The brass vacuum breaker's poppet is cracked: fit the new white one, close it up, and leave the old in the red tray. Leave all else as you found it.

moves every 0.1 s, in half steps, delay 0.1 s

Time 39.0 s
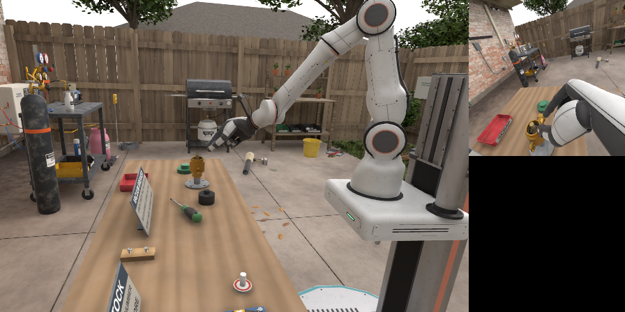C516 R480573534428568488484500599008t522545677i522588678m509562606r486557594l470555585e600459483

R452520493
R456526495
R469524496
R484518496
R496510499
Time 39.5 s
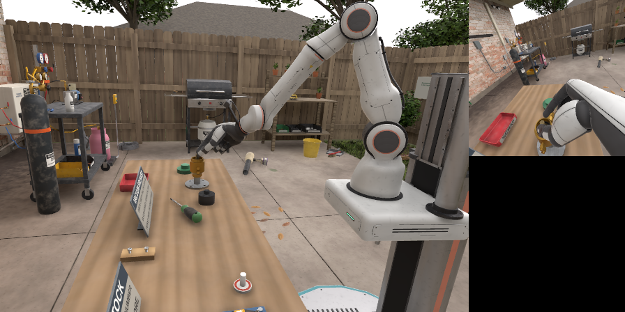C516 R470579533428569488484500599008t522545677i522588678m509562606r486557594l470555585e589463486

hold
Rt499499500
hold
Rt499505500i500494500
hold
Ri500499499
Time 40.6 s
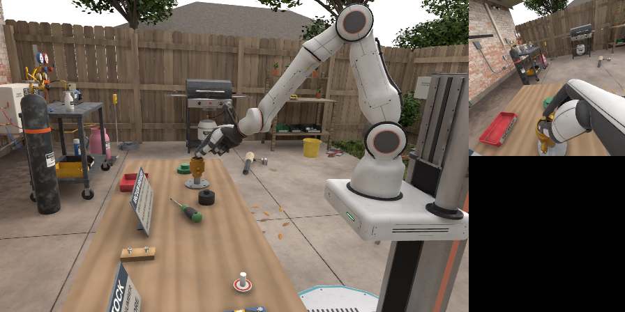C516 R469580533428568489484499599000t522554676i522584679m509562603r486557592l470556583e588463486

Ri502488496m500500495r500500496l501501496
Rt502508498i501494498m500500495r500500496
Rt501506498i500496499m500500496r500501496l500501497
Rm500500496r500501496l500501497
Rm500500496r500501496l500501497
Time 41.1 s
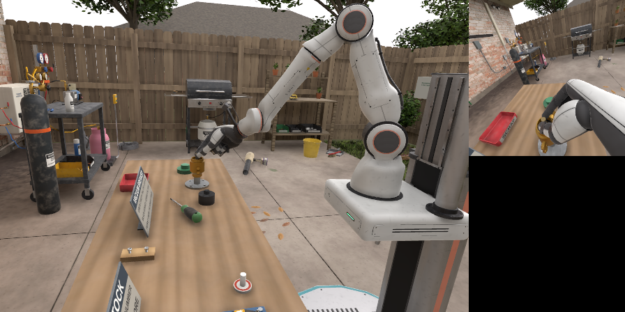C516 R469580533428568488484500599000t521552676i523582678m509562596r486558586l470557577e588463486

Rt502506498m500500496r500501496l500501497
hold
Rm500501497r499502498
hold
hold
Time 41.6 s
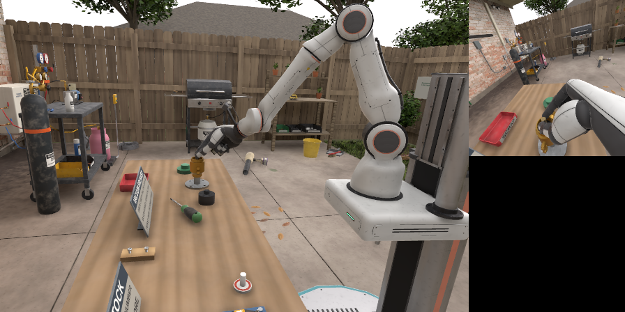C516 R469580533428568488484500599000t522552676i522582678m510563591r486560581l469559574e588463486

R501492499
R500482500
R496466499
R489456498500498503500
R464458494500496503500
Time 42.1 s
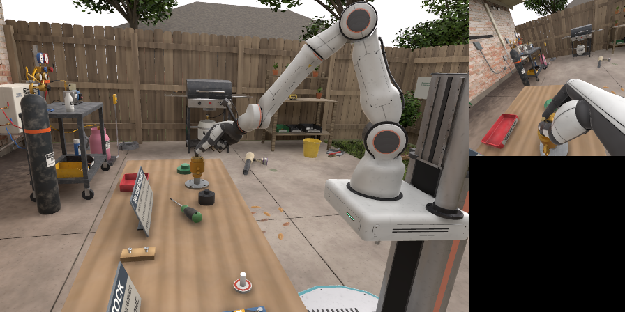C516 R468574533427568488484500599000t522552676i522582678m510563590r486560581l469559574e591461484

R439470492501496501500
R416496488501494499500
R405514485500494500500t501508498i501493498m500501500r500501499l500500499
R400528487500494500500t501510497i501492497m500501499
R405534488500494500500t501511497i501490497
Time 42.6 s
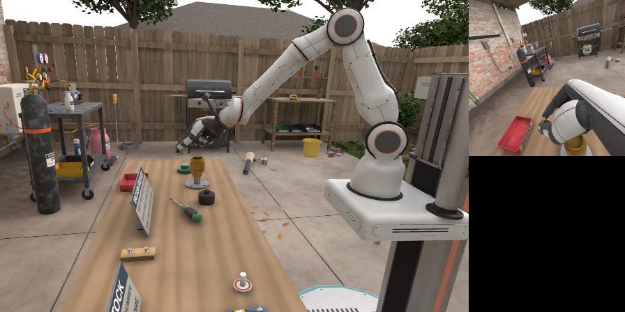C516 R446574530429568485478499598000t522552676i522582678m510564590r486560580l469559573e578468486

R405540488500494500500t502512496i502489496r500501499
R409540487500494500500t502514496i502488496l501501499
R410544488500496500500i502487496
R412548489500496503500
R416552488500496503500
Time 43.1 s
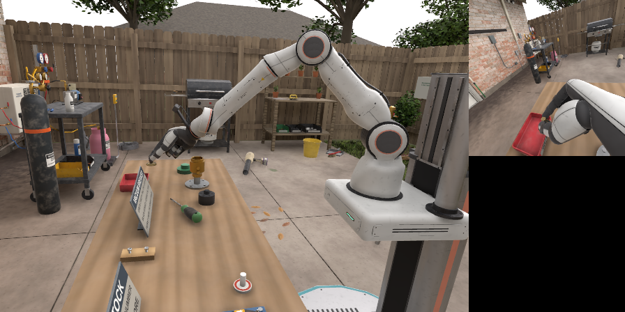C516 R420586526430569480473500596000t522553676i522582678m510564589r486561579l469560572e557484489

R426550489500496503500
R446538494
R472524498
R489508500500500503500
hold
